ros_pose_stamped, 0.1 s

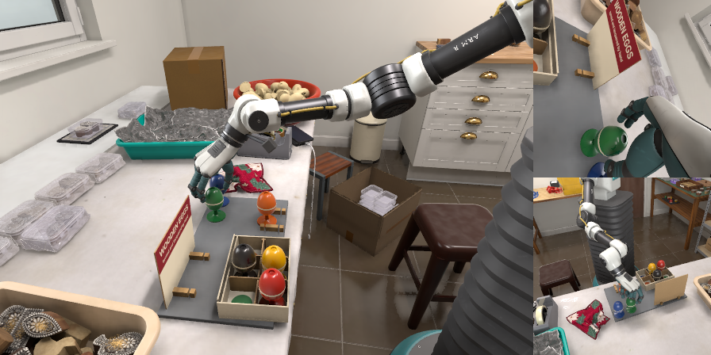R 480 -633 94, 1 -24 -97, 100 8 -1, 58, tips 15 10 124, 24 83 125, 7 83 125, -10 40 66, -21 39 59. Base. Camera 759 5 546, -49 -70 -52, -81 58 -2
pose: {position: {x: 0.4800, y: -0.6333, z: 0.0943}, orientation: {x: 0.673, y: 0.730, z: -0.084, w: 0.087}}
gripper: {position: 0.0580}
thumb: {thumb_x: 0.0153, thumb_y: 0.0100, thumb_z: 0.1243}
index: {index_x: 0.0238, index_y: 0.0832, index_z: 0.1254}
middle: {middle_x: 0.0066, middle_y: 0.0829, middle_z: 0.1251}
ring: {ring_x: -0.0100, ring_y: 0.0402, ring_z: 0.0661}
little: {little_x: -0.0212, little_y: 0.0392, little_z: 0.0593}
base: {forward: 0.0000, left: 0.0000, turn_left: 0.000}

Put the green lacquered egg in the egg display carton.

pose: {position: {x: 0.4807, y: -0.6337, z: 0.0760}, orientation: {x: 0.673, y: 0.730, z: -0.084, w: 0.088}}
gripper: {position: 0.0581}
thumb: {thumb_x: 0.0154, thumb_y: 0.0098, thumb_z: 0.1243}
index: {index_x: 0.0238, index_y: 0.0836, index_z: 0.1254}
middle: {middle_x: 0.0066, middle_y: 0.0837, middle_z: 0.1251}
ring: {ring_x: -0.0100, ring_y: 0.0401, ring_z: 0.0660}
little: {little_x: -0.0213, little_y: 0.0390, little_z: 0.0584}
base: {forward: 0.0003, left: 0.0000, turn_left: 0.000}
